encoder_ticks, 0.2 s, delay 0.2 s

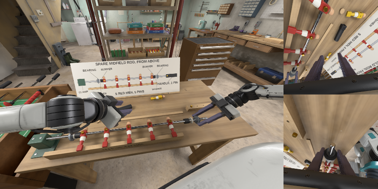R joints 26 104 -64 95 -25 62 63, 309 -433 899, 17 68 -71, -97 24 -1, 44. L joints 95 28 -97 124 -129 57 -138, 449 -66 1014, 49 -52 -70, 85 45 26, 50. Torso joints 382. Base. Head -22 42. Camera 148 -31 1358, 69 -28 -67, -37 -93 0
2347,3234,1315,3125,1762,2753,2768,44,3131,2363,942,3456,582,2694,480,50,382,0,0,2048,1798,2525

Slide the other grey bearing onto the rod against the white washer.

2336,3227,1352,3223,1725,2671,2849,34,3131,2363,942,3456,582,2694,480,50,382,0,0,2048,1800,2525
